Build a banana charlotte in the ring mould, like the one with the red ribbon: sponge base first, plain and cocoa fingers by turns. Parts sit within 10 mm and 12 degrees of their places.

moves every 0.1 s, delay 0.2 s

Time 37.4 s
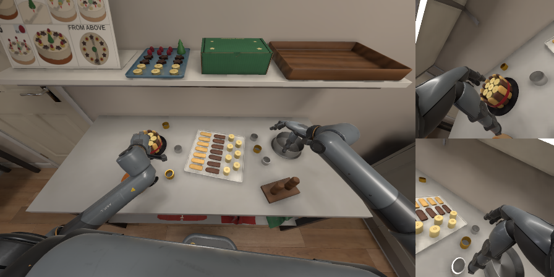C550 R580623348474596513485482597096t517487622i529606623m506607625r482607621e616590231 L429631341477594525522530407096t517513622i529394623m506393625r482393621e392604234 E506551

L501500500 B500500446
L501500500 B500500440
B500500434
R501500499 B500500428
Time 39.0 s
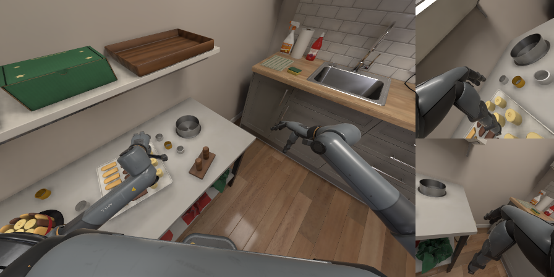C550 R581623348474596514486482597096t517487622i529606623m506607625r482607621e616590228 L429631342477594525522530407096t517513622i529394623m506393625r482393621e393604237 E506551

B500500454
R499499501 B500500462
L499500499 B500500471
R499500500 B500500480
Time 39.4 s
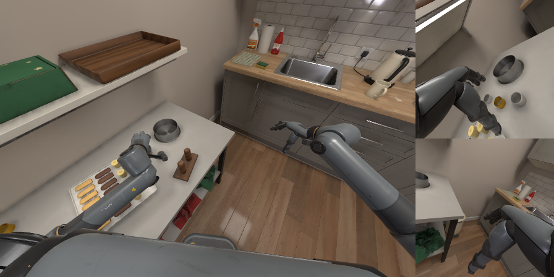C550 R580623348474596514486482597096t517487622i529606623m506607625r482607621e616590231 L429631342477594525522530407096t517513622i529394623m506393625r482393621e392604234 E506551

R499500500500499500500 B500500488
R498500500 L498500500 B501500497
R499500501 B503500508
B506500520
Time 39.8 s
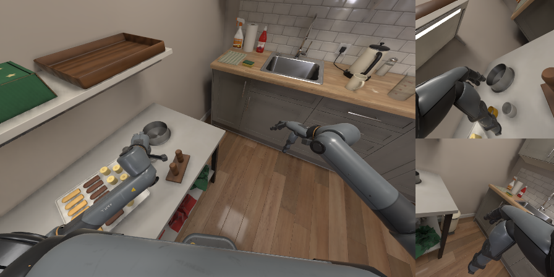C550 R580623348474596514485482597096t517487622i529606623m506607625r482607621e616590231 L429631341477594525522530407096t517513622i529394623m506393625r482393621e392604234 E506551

B510500532
L499500500 B513501542
R498500502 B516501551
R498500501 L499500500500499500500 B519501558
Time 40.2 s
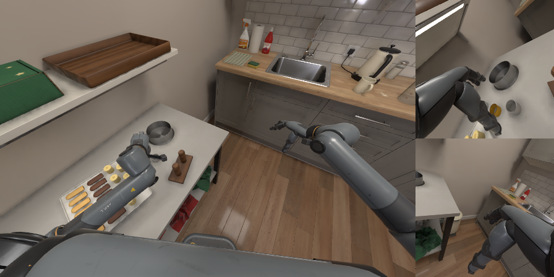C550 R580623349474596514485482597096t517487622i529606623m506607625r482607621e615590235 L429631342477594525522530407096t517513622i529394623m506393625r482393621e392604233 E506551

B522501564
L499501501 B524502570
B526502575
R499500501 B526502578
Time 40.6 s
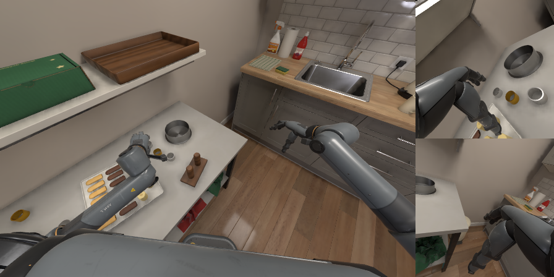C550 R579623349474596513485482597096t517487622i529606623m506607625r482607621e615590232 L428630341476594525523530407096t517513622i529394623m506393625r482393621e392604234 E506551

B526502578
B526502578
B526502576
B525502573
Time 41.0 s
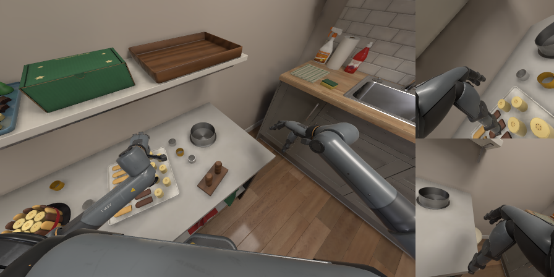C550 R579623349474596513485482597096t517487622i529606623m506607625r482607621e615590236 L428631341476594525523530407096t517513622i529394623m506393625r482393621e392604232 E506551

B523502568
B521502560
B518501553
B515501544
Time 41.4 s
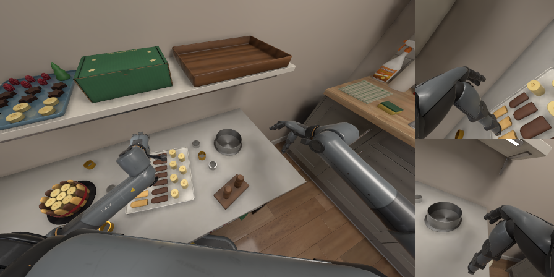C550 R579623349474596513485482597096t517487622i529606623m506607625r482607621e615590235 L428631341477594525523530407096t517513622i529394623m506393625r482393621e392604232 E506551

R501499498 L501499499 B512501535
B509501527
R501500499 B505501516
R501500499 L501500500
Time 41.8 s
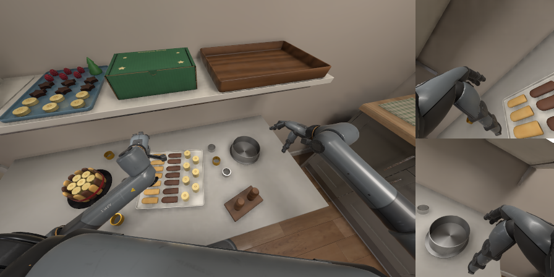C550 R580623348474596513485482597096t517487622i529606623m506607625r482607621e616590231 L429631341477594525523530407096t517513622i529394623m506393625r482393621e392604233 E506551

hold
R501499498 L501499499
hold
L500500500500501500500
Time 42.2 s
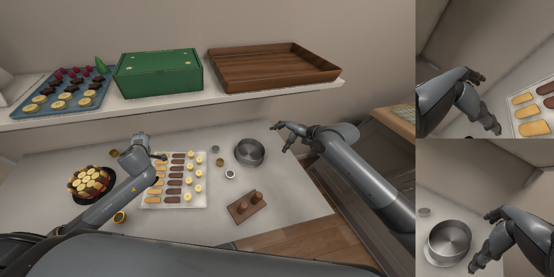C550 R580623349474596513485482597096t517487622i529606623m506607625r482607621e616590231 L429631341477594525523530407096t517513622i529394623m506393625r482393621e392604234 E506551

hold
hold
hold
B500500500
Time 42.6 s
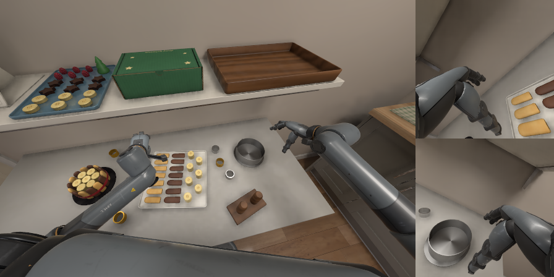C550 R580623348474596513485482597096t517487622i529606623m506607625r482607621e616590231 L429631341477594525522530407096t517513622i529394623m506393625r482393621e392604234 E506551

E512503
E538509
E567515
E585519
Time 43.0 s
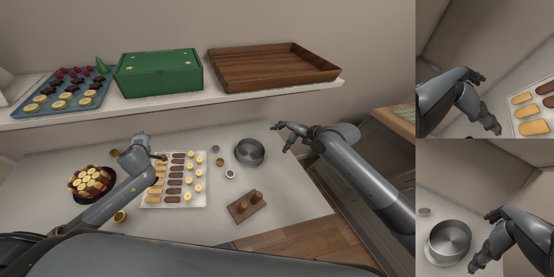C551 R586623344475596515490482598096t517487622i529606623m506607625r482607621e616590225 L435630345478594526517530406096t517513622i529394623m506393625r482393621e392604239 E509551

E581518
E556512
hold
hold
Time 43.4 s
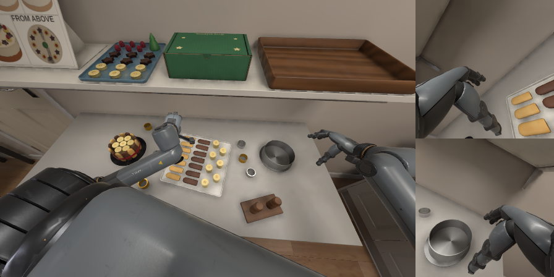C555 R618621310481596522522482596096t517487622i529606623m506607625r482607621e608588188 L476629360488594532486530406096t517513622i529394623m506393625r482393621e401602274 E528555

hold
hold
hold
hold
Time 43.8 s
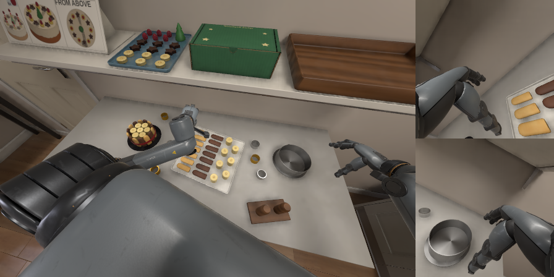C556 R621621306482596523526482595096t517487622i529606623m506607625r482607621e606588184 L481629361489594532482530406096t517513622i529394623m506393624r482393621e403602278 E530556

hold
Lt500503499i500496498m500499499
Lt500510495i501489494m500492496r500496498
Lt500517491i502483490m500488493r499492495
Lt500520487i502481487m500481487r498483489
Lt500514489i502483486m500487490r498482486
Lt500508493i501491490m500491493
Lm500494495r499493494
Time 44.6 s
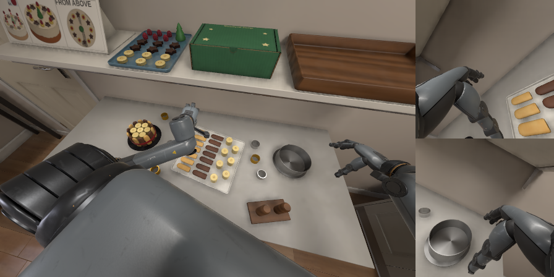C556 R621621306482596523526482595096t517487622i529606623m506607625r482607621e606588184 L481629361489594532482530406096t517534609i531375612m506375613r480377611e403602278 E530556

Lr500496497
Lt500498501i500503502m500503502r500501502
L498496501499503500500t500494505i499508507m500510508r501508507
L495491502499506500500t500489509i499511509m500512509r501512510
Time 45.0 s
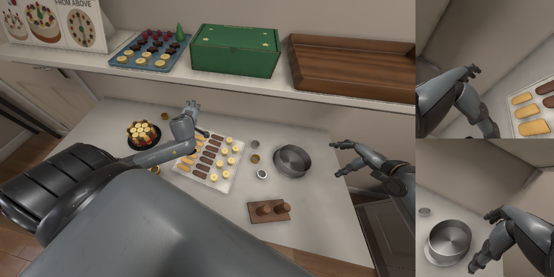C556 R621621306482596523526482595096t517487622i529606623m506607625r482607621e606588184 L481629361489594532482530406096t517536607i532371607m506370609r480370605e403602278 E530556

L487481503497514499500t500492507i501500500m500500499r501506504
L479472504496522499500t500492505i500504502m500502501r501505503
L473469501495526499500t500501500i500504503m500503502
L471473498494527500500t500499500i500504503m500504503
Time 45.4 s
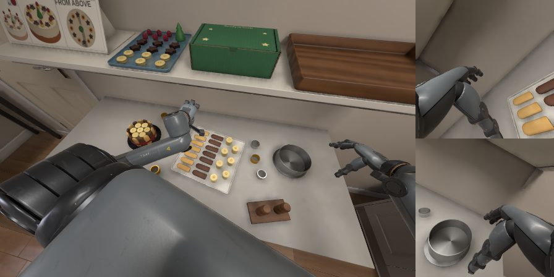C556 R621621305482596523526482595096t517487622i529606623m506607625r482607621e606588184 L477623362495595530468527409096t517527615i531377612m506378614r481380613e393591276 E530556

L472479495495526500500t500499500i500503502m500502502
L474484493496524500500t500497502i500501500m500499500
L473488492496522501500t500504498i500499500m500500501e488446487
L471493490496521502500t500501499e494469485
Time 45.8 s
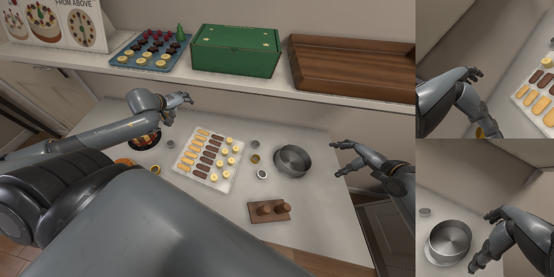C556 R622621306482596523526482595096t517487622i529606623m506607625r482607621e606588184 L464612360506597522431520430096t517524617i530383616m506381617r481382614e380563270 E530556

L469496488496520502500t500493503i500503502m500503501e498498481
L465500483495522502500t500498501i500502501m500502501e502524479
L459505477494526503500t500494503i500505503m500503501e506539480
L455511470494529503500t500502499i500499500m500499500e509540483
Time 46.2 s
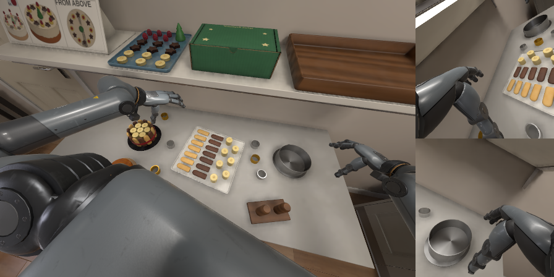C556 R621621306482596523526482595096t517487622i529606623m506607625r482607621e606588184 L453610356508598516414515451096t517522617i530383617m506382618r481382614e379560262 E530556

L452517466495530504500e510533486
L449523462495530505500t500503498i500498499e507520486
L446529458495529505500e507516485
L442535453496528505500
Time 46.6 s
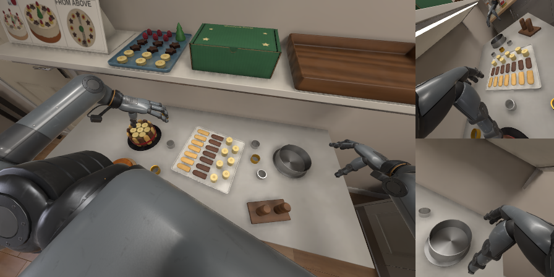C556 R622621306482596523526482595096t517487622i529606623m506607625r482607621e606588184 L430616341507600506400507496096t517523617i530383617m506382618r481382614e383573254 E530556

L439541449497526506500
L441543449497519505500
L446542451497510503500
L462534463498504502500
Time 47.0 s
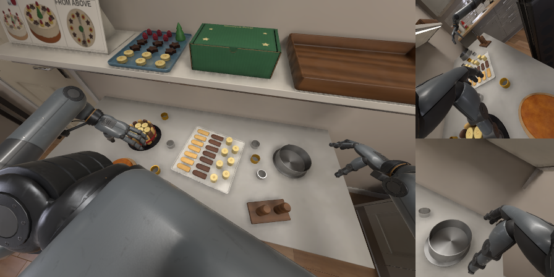C556 R622621306482596523526482595096t517487622i529606623m506607625r482607621e606588184 L404633321502600502405501532096t517524616i530383617m506382618r481382614e385574244 E530556

L481523479
L493514492
L499506498
hold
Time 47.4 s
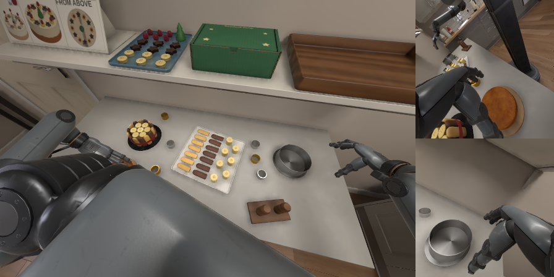C556 R622621306482596523526482595096t517487622i529606623m506607625r482607621e606588184 L393643311500600501406500535096t517524616i530383617m506382618r481382614e386574239 E530556

hold
hold
hold
L500504500t500499500i500502501m500501500r500501501
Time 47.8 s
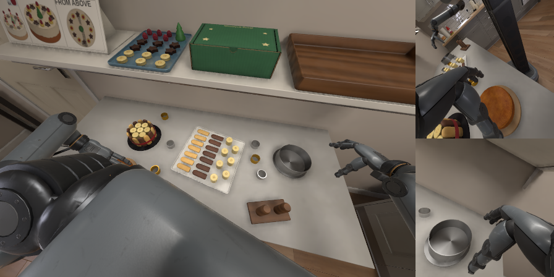C556 R622621306482596523526482595096t517487622i529606623m506607625r482607621e606588184 L393643310500600500406500535096t517524616i530383617m506382618r481382614e386575239 E530556

L501510500m500501501
L501516501m500501501r500501501
L501521501
L501523501e501506506
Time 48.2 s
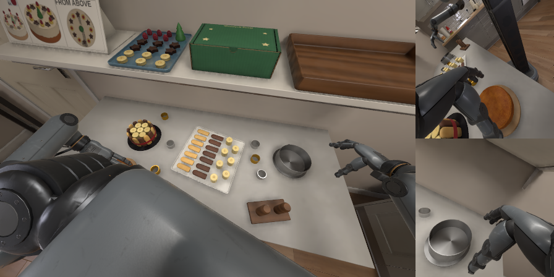C556 R621621306482596523526482595096t517487622i529606623m506607625r482607621e606588184 L393647310500600500406500535096t517522617i530384618m506383619r481383615e387576240 E530556

L501523500
L501517500
L501511500
L500505500
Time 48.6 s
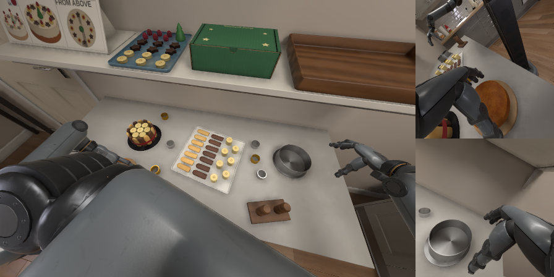C556 R622621306482596523526482595096t517487622i529606623m506607625r482607621e606588184 L393657311500600500406500535096t517522617i530385618m506383619r481383615e388579242 E530556

hold
hold
L500500500t500497502i500503502m500504502r500503502
Lt500495503i499505503m500506503r501505503
Li499505503
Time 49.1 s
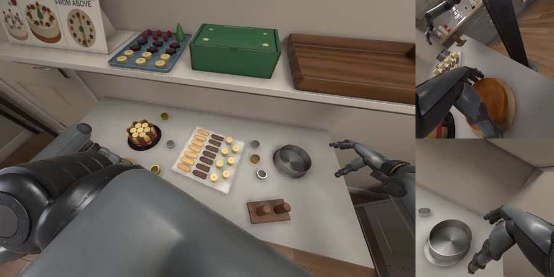C556 R622621306482596523526482595096t517487622i529606623m506607625r482607621e606588184 L393658311500600500406500535096t517522617i530385618m506384620r481384616e388580242 E530556

Lt500499500i499505503m500505503r500505503
Lt500501499i499505503m500504503r500504503
Lt500501500i499505503m500505502r500505502
Lt500496502i500501500m500506501r501506501
